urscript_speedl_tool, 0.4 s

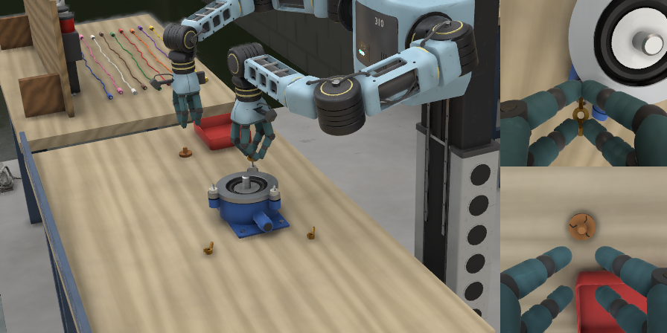R -212 807 2034, 0 100 0, -33 0 94, 17, tips 19 -17 131, 19 17 131, -19 17 131, -19 -17 131. L -43 785 1751, 0 100 0, -82 0 -58, 0, tips 19 5 131, 19 -8 131, -19 -11 131, -19 6 131. Base. Camera 907, -3 42 90, 100 6 0

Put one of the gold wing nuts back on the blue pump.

speedl(in_tool([0.000, 0.000, 0.000, 0.00, 0.00, 0.00]), a=5) # right
rq_move(215) # right
set_thumb([0.000, 0.000, 0.000]) # right
set_index([0.000, 0.000, 0.000]) # right
set_middle([0.000, 0.000, 0.000]) # right
set_ring([0.000, 0.000, 0.000]) # right
speedl(in_tool([-0.001, 0.000, 0.005, 0.00, 0.00, 0.00]), a=5) # left
rq_move(255) # left
set_thumb([0.000, 0.000, 0.000]) # left
set_index([0.000, 0.000, 0.000]) # left
set_middle([0.000, 0.000, 0.000]) # left
set_ring([0.000, 0.000, 0.000]) # left
set_base([0.000, 0.000, 0.000])
